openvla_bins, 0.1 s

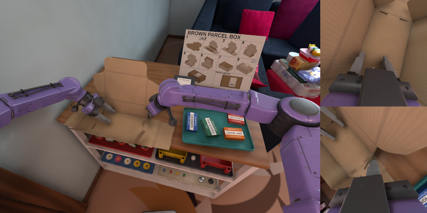R -40 34 661, -37 39 84, 72 -45 52, 0. L -248 48 710, 59 59 56, -11 74 -66, 53. Base. Head -2 48. Camera 1380, 0 -67 -74

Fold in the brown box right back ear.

117 127 132 131 129 127 0 128 128 128 128 128 128 143 128 128 128 128 128
